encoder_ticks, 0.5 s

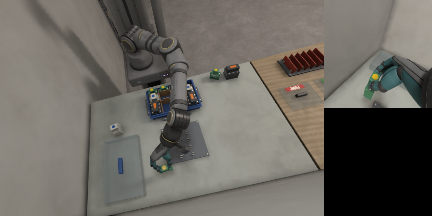R joints -46 79 -81 61 42 53 94, 687 19 139, 50 4 -86, 8 -100 0, 23, tips 12 20 105, 17 55 105, 3 56 105. Torso joints 535. Base. Camera 781 102 773, -48 -6 -87, 19 97 -17
1529,2946,1131,2745,2529,2647,3116,23,12,20,105,17,55,105,3,56,105,535,0,0,2048

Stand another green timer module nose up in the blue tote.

1357,2692,1234,3126,2590,2344,2676,8,15,41,99,17,42,101,4,51,103,536,0,0,2048
